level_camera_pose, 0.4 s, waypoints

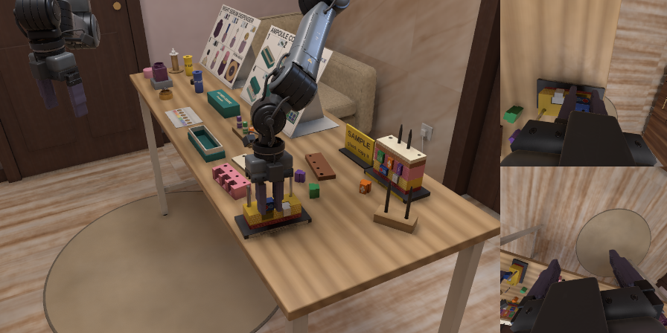R -438 372 923, 0 100 0, -85 0 53, 94. L 16 581 796, -1 99 -16, -95 -6 -31, 28. Base. Camera 1481, -2 51 86, 100 5 0
R390593481500600500415500553094 L504645449499599484405494469028 B500500500

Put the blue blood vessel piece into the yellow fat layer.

L504647449499599484405494469017
